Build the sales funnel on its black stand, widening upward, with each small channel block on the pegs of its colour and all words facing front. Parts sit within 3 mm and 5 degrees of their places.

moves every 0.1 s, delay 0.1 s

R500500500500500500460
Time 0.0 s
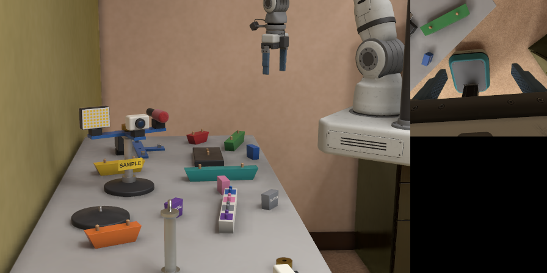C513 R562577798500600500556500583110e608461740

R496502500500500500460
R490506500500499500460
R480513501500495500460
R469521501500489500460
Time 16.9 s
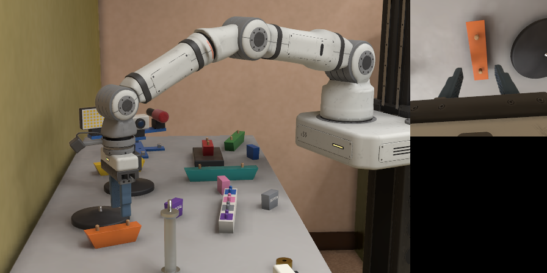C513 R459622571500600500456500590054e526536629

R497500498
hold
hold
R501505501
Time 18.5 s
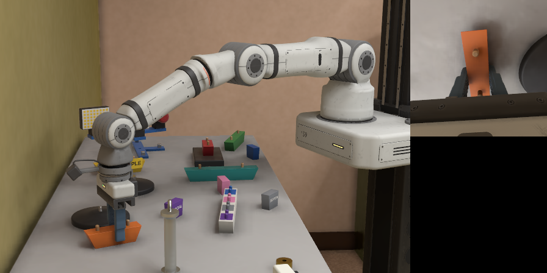C513 R456636571500600500454500589031e524549628

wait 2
R501493500
R501486501
R502482503
R505484507
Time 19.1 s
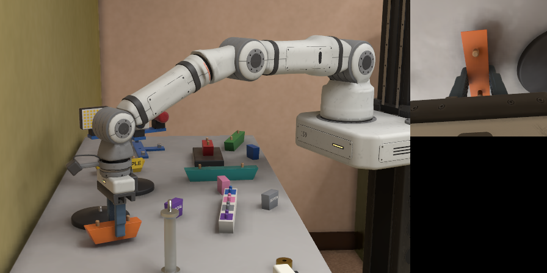C513 R457633571500600500454500589031e524546628

R513483517500501500500
R521482528500503500500
R529479540500506500500
R533479546500509500500
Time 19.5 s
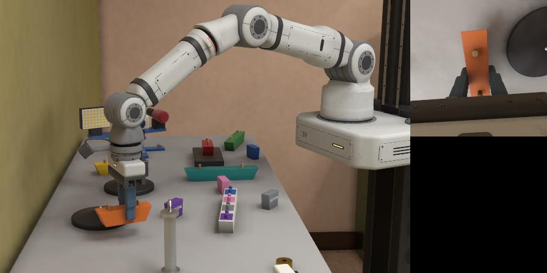C513 R463626579499600499457500590031e526527631

R535479548501513499500
R534480548501516499500
R532481548501519499500
R531482548500521499500
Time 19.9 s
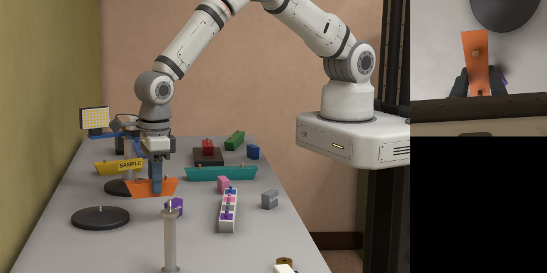C513 R475618597499600500473500596031e533501641

R530483547500522499500
R528484547501523499500
R526485548501523500500
R525486549501523500500
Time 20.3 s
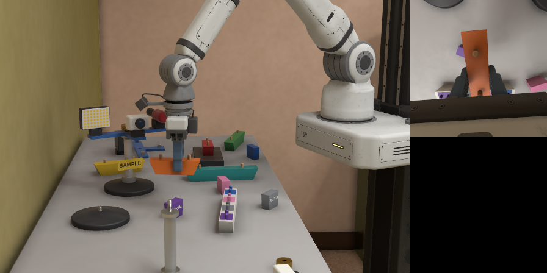C513 R489610619500600500508500600031e541485652

R524487550500523499500
R522489551500523499500
R519490552501523500500
R517492554501523500500
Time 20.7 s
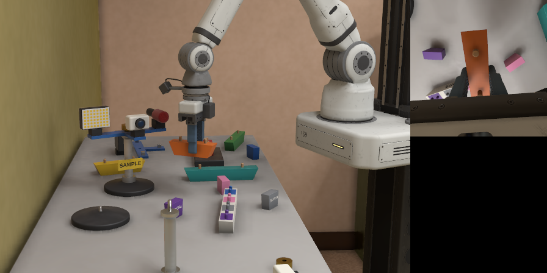C513 R499605641500600499541501591031e549474665

R513495554500523500500
R509497555500523499500
R505500556501523499500
R502502557501523500500
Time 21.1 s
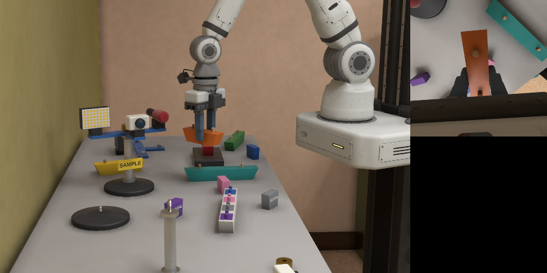C513 R504603664500600499569500572031e554468677

R499505556501523500500
R496506556501523500500
R494508556501523500500
R492510556501522500500
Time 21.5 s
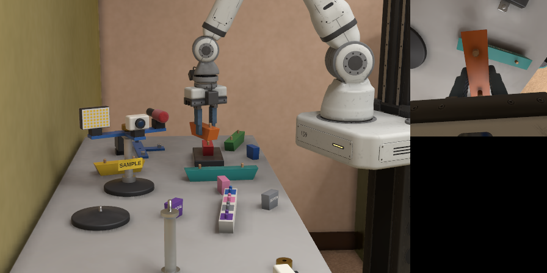C513 R503605685500600500587500548031e552467688

R491511557501521500500
R490511559501518500500
R491511561500515500500
R491512561500512500500
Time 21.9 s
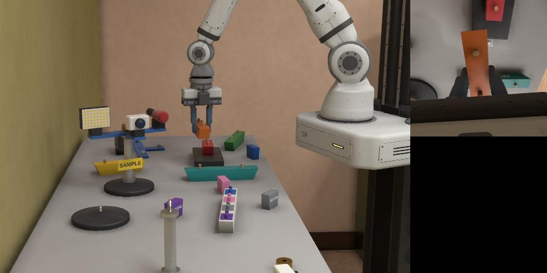C513 R500609709500600500598500520031e548471701

R491511556501509501500
R492509549501505500500
R494506536501502500500
R496504523
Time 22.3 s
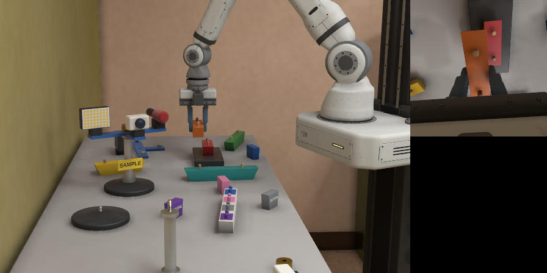C513 R497614734500600500600500505031e544476715

R498502510
hold
hold
hold
R504500500
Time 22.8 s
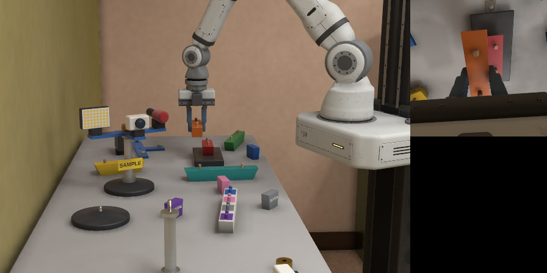C513 R496615738500600500600500505031e543478718

R508501500
R513502501
R516503501
R515504500
